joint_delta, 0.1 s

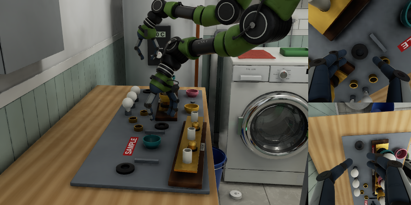R joints 32 22 76 23 -64 142, 595 -492 190, 0 -1 -100, -100 -4 0, 33, tips 0 -25 145, 12 25 147, -12 24 147. L joints -43 17 60 -41 -76 -87, 482 -63 63, 0 0 -100, 77 64 0, 62, tips 0 40 145, 12 -39 147, -12 -39 147. Torso joints 760. Base. Camera 373 971 470, 12 -94 -33, -99 -13 -1

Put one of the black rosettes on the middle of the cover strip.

R500500500500500500501t500500500i500501500m500501500 L501513449493530523501t500500500i500500500m500499500
